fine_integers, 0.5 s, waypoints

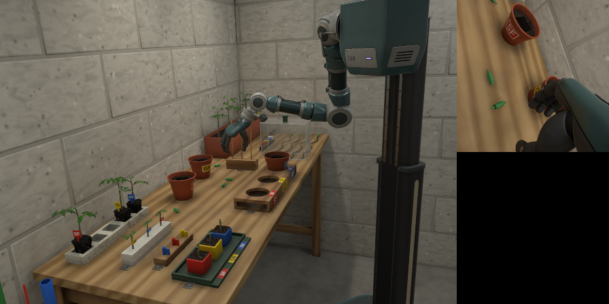R 340 -451 125, -7 -23 -97, 99 -9 -5, 52, tips 15 13 124, 21 80 126, 4 81 126, -12 81 121, -28 83 109. Base. Camera 905 957 549, -34 -90 -27, -93 37 -6
33971,-45054,12499,22118,20262,-3106,5234,1505,1301,12439,2081,8008,12589,399,8062,12563,-1231,8053,12123,-2782,8319,10894,0,0,0

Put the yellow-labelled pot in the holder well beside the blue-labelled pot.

40346,-50896,12432,27898,13973,-1720,5229,1479,1364,12445,2077,8027,12590,403,8068,12559,-1228,8059,12119,-2783,8322,10892,-3,-1,0
